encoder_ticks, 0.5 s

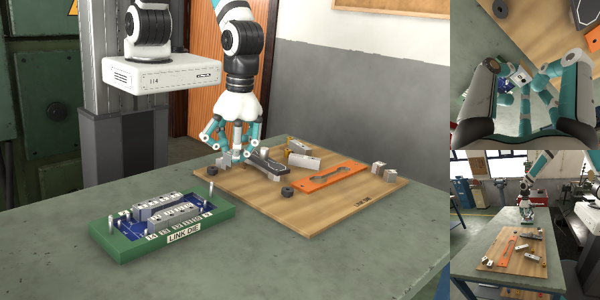R joints 10 28 111 1 42 -5, 549 -84 114, 0 1 -100, 99 -10 0, 21, tips 0 -31 147, 26 -8 108, 8 10 147, -6 10 146, -25 -9 108. Torso joints 742. Base. Camera 1150 -684 457, -68 64 -36, 67 74 6
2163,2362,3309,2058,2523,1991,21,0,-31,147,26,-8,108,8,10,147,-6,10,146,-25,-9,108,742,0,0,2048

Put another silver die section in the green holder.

2279,2469,3163,2051,2558,1812,6,0,-22,143,26,-8,109,4,4,144,-3,3,142,-25,-9,108,742,0,0,2048
